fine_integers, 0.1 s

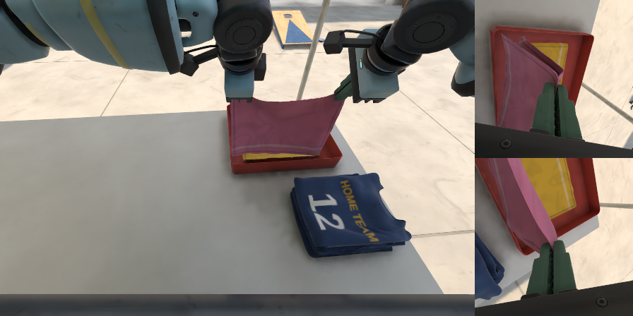R 571 -233 299, 53 0 -85, 85 0 53, 2. L 574 -5 299, 53 -1 -85, 85 -1 53, 2. Base. Head 0 50. Camera 189 -1 530, 64 0 -77, 0 -100 0
57121,-23285,29896,19005,19061,5460,245,57370,-471,29874,19105,18917,5408,244,0,0,0,3,8733

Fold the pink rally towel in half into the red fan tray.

57119,-23238,29917,19010,19046,5460,0,57367,-421,29884,19109,18904,5409,72,87,-1263,-16,0,8732
